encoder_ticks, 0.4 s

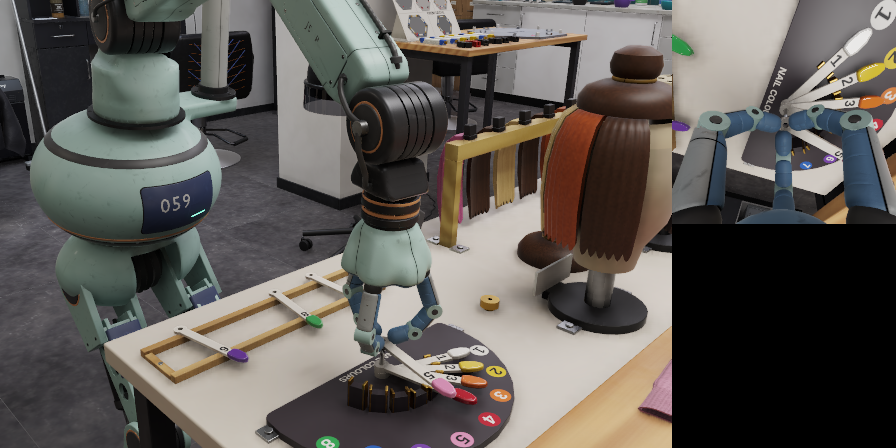R joints 11 57 63 2 55 -1, 601 -125 52, -5 1 -100, 98 -20 -5, 11, tips 0 -12 132, 13 7 133, -12 6 133. Torso joints 274. Base. Camera 995 -644 448, -62 70 -36, 75 67 1
2177,2697,2762,2073,2677,2038,11,0,-12,132,13,7,133,-12,6,133,274,0,0,2048

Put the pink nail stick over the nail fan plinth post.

2177,2699,2762,2073,2675,2038,0,0,-11,131,7,6,130,-5,5,129,274,0,0,2048
